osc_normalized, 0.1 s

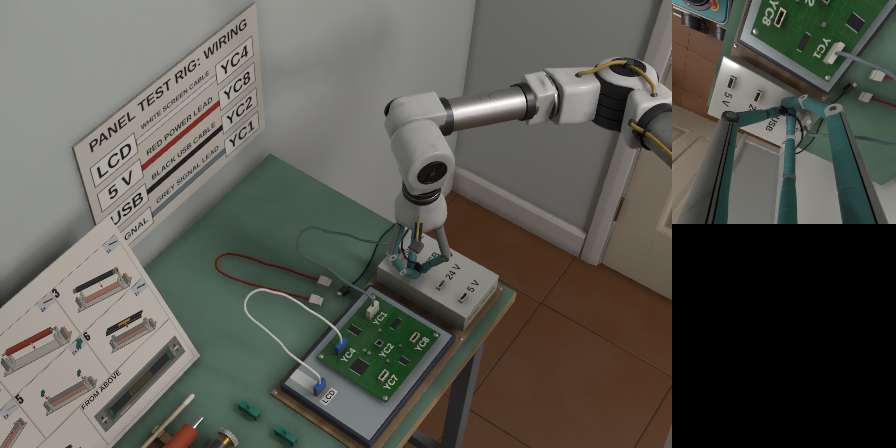R 514 -211 75, -1 -7 -100, 99 -17 0, 15, tips 0 -9 201, 17 -9 199, 13 5 193. Base. Camera 172 761 1437, 29 -56 -78, -89 -46 0

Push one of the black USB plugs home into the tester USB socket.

[0.000, 0.000, 0.000, 0.000, 0.000, 0.000, 0.61, 0.000, 0.031, -0.013, 0.031, 0.019, 0.000, -0.013, 0.006, 0.012, 0.000, 0.000, 0.000]
